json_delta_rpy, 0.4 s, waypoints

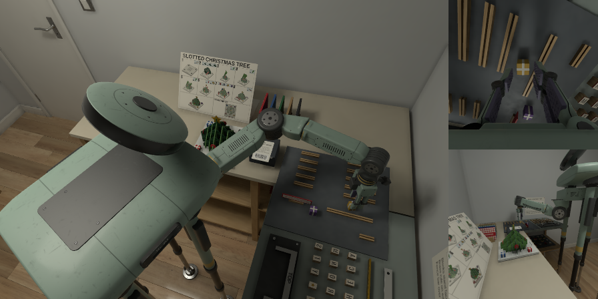R 607 -471 72, 0 0 -100, -78 -63 0, 38. Base. Camera -85 -498 1097, 45 45 -77, 63 -77 -9

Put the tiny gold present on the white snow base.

{"arm": {"position": {"x": 0.0, "y": 0.2, "z": -29.5}}, "base": {"forward": 0.2, "left": 0.0, "turn_left": 0.0}}
